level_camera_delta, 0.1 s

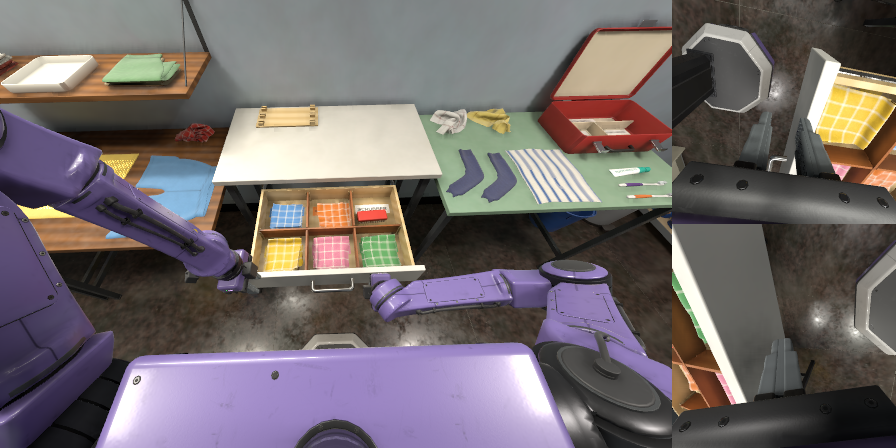R 119 701 206, -2 91 42, 4 42 -91, 0. L -229 618 188, 13 99 0, -4 0 100, 30. Base. Camera 750, 0 85 53, 100 0 0

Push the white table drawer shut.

R499500509500500500501 L500500500 B500500500
